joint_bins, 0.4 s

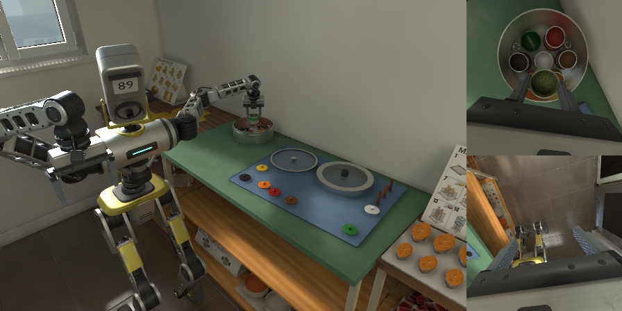R joints -22 140 50 87 -44 104 -145, 386 -254 1203, 0 0 -100, 0 -100 0, 110. L joints 88 138 -80 70 -104 93 66, -103 744 960, -17 17 -97, 71 71 0, 53. Torso joints 355. Base. Camera 1099 -385 1641, -68 55 -49, 64 76 -4

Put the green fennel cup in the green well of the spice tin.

128 128 128 128 128 128 128 255 121 115 126 51 129 117 107 103 128 128 128 128
